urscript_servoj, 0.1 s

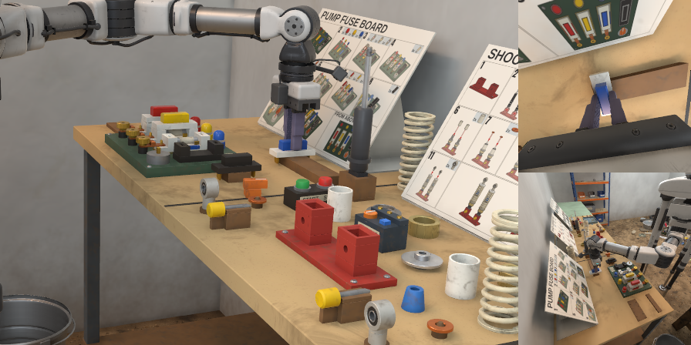R joints -3 92 88 82 89 91 136, 707 -364 814, 1 -1 -100, -57 -82 1, 17. Torso joints 532. Base. Camera -728 -1085 1208, 84 46 -28, 50 -87 6
servoj([-0.0536, 1.6007, 1.5423, 1.4284, 1.5494, 1.5916, 2.3738])
rq_move(215)
set_torso([0.532])
set_base([0.000, 0.000, 0.0000])

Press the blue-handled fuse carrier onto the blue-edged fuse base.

servoj([-0.0753, 1.6339, 1.5077, 1.4561, 1.5192, 1.6269, 2.3647])
rq_move(254)
set_torso([0.530])
